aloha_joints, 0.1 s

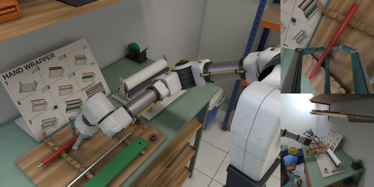R joints 64 -4 -93 91 31 -88 -92, 571 240 873, 52 7 -85, -84 -12 -53, 35, tips 0 -19 197, 23 13 200, -23 14 200. Torso joints 389. Base. Camera -79 510 1616, 57 -54 -62, -68 -73 1
[1.123, -0.071, -1.625, 1.581, 0.546, -1.540, -1.603, 0.20, 0.000, -0.019, 0.197, 0.023, 0.013, 0.200, -0.023, 0.014, 0.200, 0.389, 0.000, 0.000, 0.000]

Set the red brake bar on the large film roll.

[1.123, -0.071, -1.625, 1.581, 0.546, -1.540, -1.603, 0.09, 0.000, -0.008, 0.194, 0.016, 0.008, 0.198, -0.018, 0.010, 0.200, 0.389, 0.000, 0.000, 0.000]
